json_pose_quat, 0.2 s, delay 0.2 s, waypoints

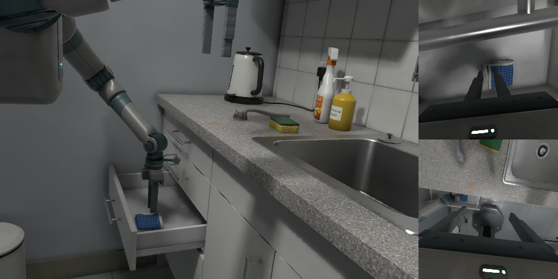R 518 69 1141, 0 0 -100, 0 -100 0, 128. L 443 389 525, -1 0 -100, -1 -100 0, 30. Camera 137 -838 1168, 38 89 -27, 93 -37 9
{"right": {"position": [0.518, 0.069, 1.141], "rotation": [0.001, 1.000, 0.000, -0.001], "gripper": 0.128}, "left": {"position": [0.443, 0.389, 0.525], "rotation": [0.002, 1.000, -0.007, -0.003], "gripper": 0.030}}

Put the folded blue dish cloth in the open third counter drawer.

{"right": {"position": [0.518, 0.069, 1.142], "rotation": [0.000, 1.000, 0.001, -0.001]}, "left": {"position": [0.446, 0.393, 0.496], "rotation": [-0.001, 1.000, -0.011, -0.001]}}
